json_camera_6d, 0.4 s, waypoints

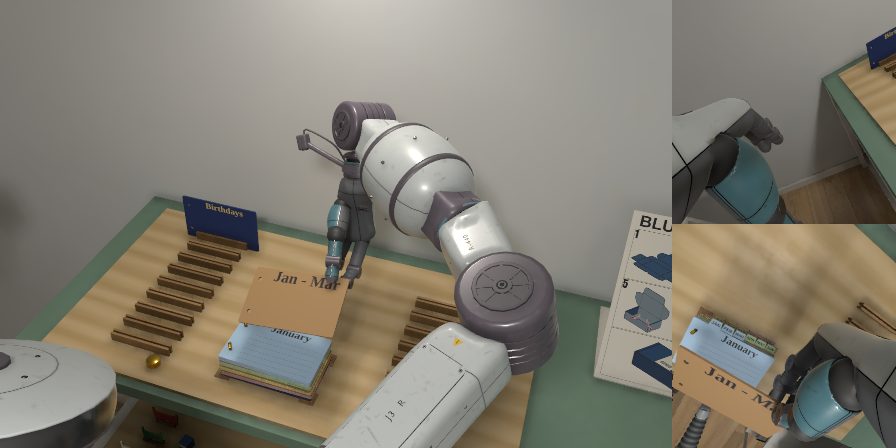R -2 86 1192, -27 86 -43, 28 49 82, 0, tips 22 48 153, 34 66 154, 8 66 154. L -714 -13 1235, -1 80 61, -21 59 -78, 119, tips 21 13 152, 30 -130 154, 6 -130 154. Base. Camera 985, 1 -80 -61
{"right": {"position": [-0.002, 0.086, 1.192], "rotation": [-0.921, -0.104, 0.375, 0.279, 0.495, 0.823], "gripper": 0.000, "thumb": [0.022, 0.048, 0.153], "index": [0.034, 0.066, 0.154], "middle": [0.008, 0.066, 0.154]}, "left": {"position": [-0.714, -0.013, 1.235], "rotation": [0.978, 0.132, -0.161, -0.208, 0.591, -0.780], "gripper": 0.119, "thumb": [0.021, 0.013, 0.152], "index": [0.030, -0.130, 0.154], "middle": [0.006, -0.130, 0.154]}, "base": [0.000, 0.000, 0.000]}

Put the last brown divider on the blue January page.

{"right": {"position": [-0.026, 0.120, 1.221], "rotation": [-0.924, -0.064, 0.377, 0.211, 0.737, 0.642], "gripper": 0.000, "thumb": [0.023, 0.060, 0.148], "index": [0.032, 0.060, 0.152], "middle": [0.008, 0.061, 0.151]}, "left": {"position": [-0.714, -0.013, 1.235], "rotation": [0.978, 0.131, -0.162, -0.209, 0.591, -0.780], "gripper": 0.119, "thumb": [0.021, 0.013, 0.152], "index": [0.030, -0.130, 0.154], "middle": [0.006, -0.130, 0.154]}, "base": [0.000, 0.000, 0.000]}
